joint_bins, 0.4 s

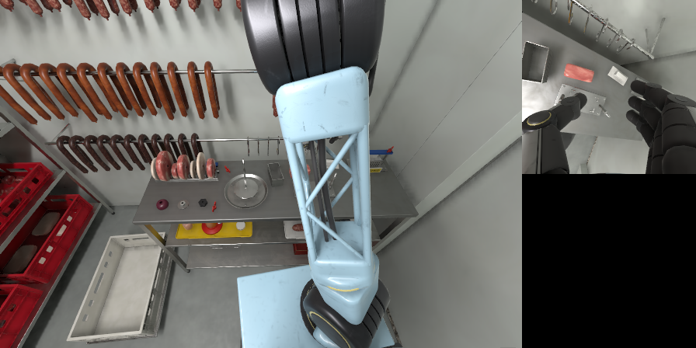R joints -37 23 -56 121 15 22 50, 660 -176 276, 33 -31 -89, 19 -90 38, 73, tips 0 -51 176, 30 45 178, 0 45 178, -30 45 178. Torso joints 588. Camera 17 191 856, 64 -11 -76, -16 -99 0

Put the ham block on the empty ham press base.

172 139 159 108 175 165 41 114 128 127 128 128 131 128 128 131 128 128 131 128 128
